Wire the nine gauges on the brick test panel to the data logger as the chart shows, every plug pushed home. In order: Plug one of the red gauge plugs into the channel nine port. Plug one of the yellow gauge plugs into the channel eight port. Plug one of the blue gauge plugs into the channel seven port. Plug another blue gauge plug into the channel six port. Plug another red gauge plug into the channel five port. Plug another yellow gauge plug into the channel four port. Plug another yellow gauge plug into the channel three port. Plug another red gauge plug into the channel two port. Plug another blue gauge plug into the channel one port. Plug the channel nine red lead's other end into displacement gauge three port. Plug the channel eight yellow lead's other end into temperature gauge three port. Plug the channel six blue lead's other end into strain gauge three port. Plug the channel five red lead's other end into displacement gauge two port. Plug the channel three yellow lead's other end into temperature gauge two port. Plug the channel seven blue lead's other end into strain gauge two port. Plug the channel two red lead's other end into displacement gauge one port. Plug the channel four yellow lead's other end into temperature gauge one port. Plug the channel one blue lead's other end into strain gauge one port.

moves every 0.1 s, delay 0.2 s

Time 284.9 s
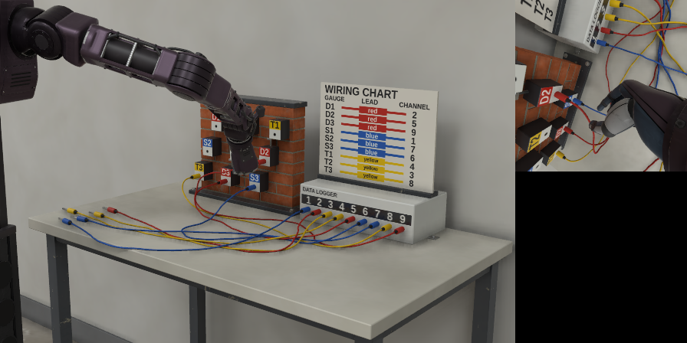C513 R486612729471537588549585480012t513522604i513556606m506537562r492534555l482533550e465546639

R434508499502479482500
R435509501502479481500
R435510503502479481500e487532495
R436511504502479481500
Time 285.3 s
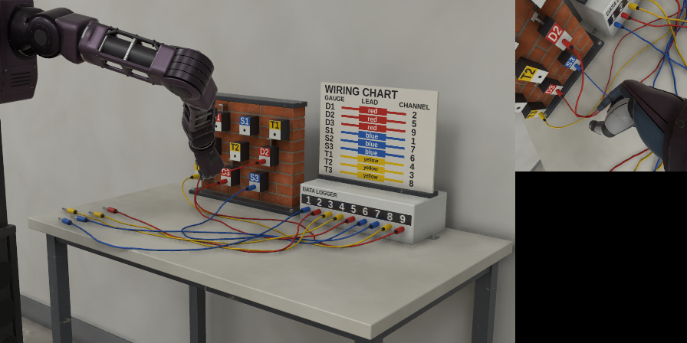C513 R461615727457545579571570499012t513522604i513556606m506537562r492534555l482533550e464546634

R436513504501480482500
R435514505501480481500
R436516506501479482500
R437518506501479482500
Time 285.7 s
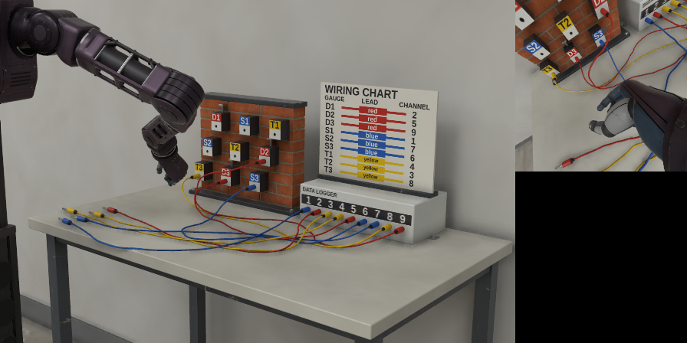C513 R436619727449555567584550522012t513522604i513556606m506537562r492534555l482533550e458559633

R443520506501479482500e477535513
R449521505502480481500e478529515
R460521505502479481500e483521514
R470521504501479482500e487515513
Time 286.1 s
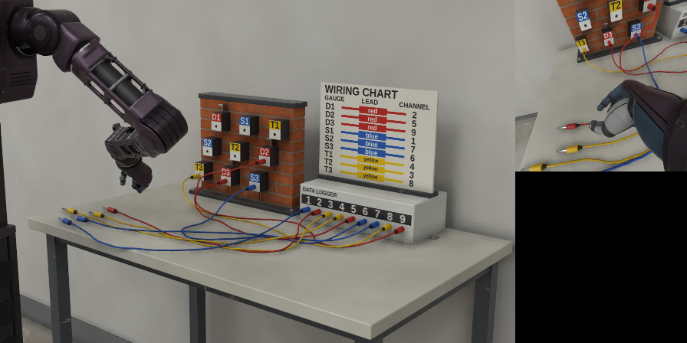C513 R412626728448566554584529546012t513522604i513556606m506537562r492534555l482533550e449575637

R481519503501480482500e495508511
R489515502501481483500e500503510
R495508501501487488500
R498503501500494495500
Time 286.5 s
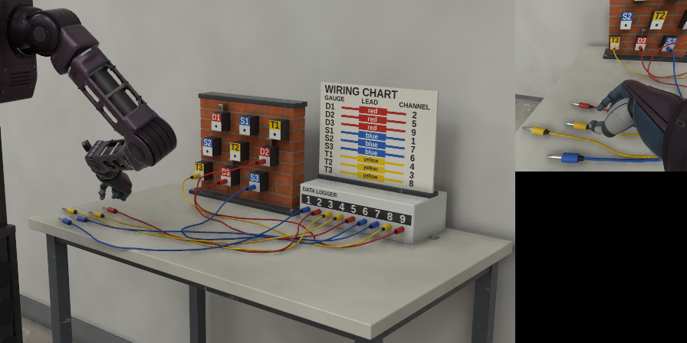C513 R400635729453577542572507569012t513522604i513556606m506537562r492534555l482533550e443581642

hold
hold
hold
hold
